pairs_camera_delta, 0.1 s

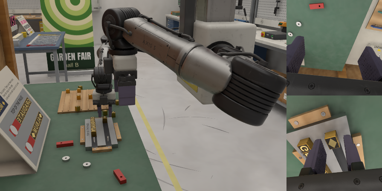R -167 78 1255, 0 94 34, 100 -3 7, 33. L -49 -6 730, 0 94 34, 19 33 -92, 94. Base. Camera 551, 0 -94 -34

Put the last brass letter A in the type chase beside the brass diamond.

R: position x=+5 y=-15 z=+15 rotation rx=+0.1 ry=+17.7 rz=+6.6 | L: position x=+0 y=+0 z=+0 | base forward=+0 left=+0 turn_left=+0.0
